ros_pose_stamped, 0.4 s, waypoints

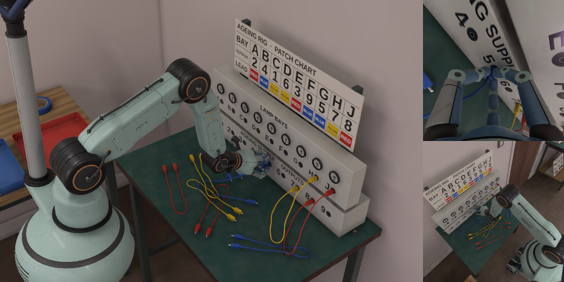R 650 5 832, 86 0 -51, 26 -87 43, 11, tips 0 -15 144, 7 3 143, -16 9 146. Base. Camera -317 -1074 2090, 44 64 -63, 82 -57 0
pose: {position: {x: 0.6503, y: 0.0050, z: 0.8317}, orientation: {x: 0.840, y: 0.226, z: 0.476, w: 0.127}}
gripper: {position: 0.0107}
thumb: {thumb_x: 0.0000, thumb_y: -0.0147, thumb_z: 0.1441}
index: {index_x: 0.0066, index_y: 0.0029, index_z: 0.1433}
middle: {middle_x: -0.0161, middle_y: 0.0087, middle_z: 0.1458}
base: {forward: 0.0000, left: 0.0000, turn_left: 0.000}

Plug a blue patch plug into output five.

pose: {position: {x: 0.6376, y: 0.0042, z: 0.8368}, orientation: {x: 0.840, y: 0.226, z: 0.477, w: 0.127}}
gripper: {position: 0.0130}
thumb: {thumb_x: 0.0000, thumb_y: -0.0148, thumb_z: 0.1443}
index: {index_x: 0.0076, index_y: 0.0039, index_z: 0.1433}
middle: {middle_x: -0.0181, middle_y: 0.0097, middle_z: 0.1458}
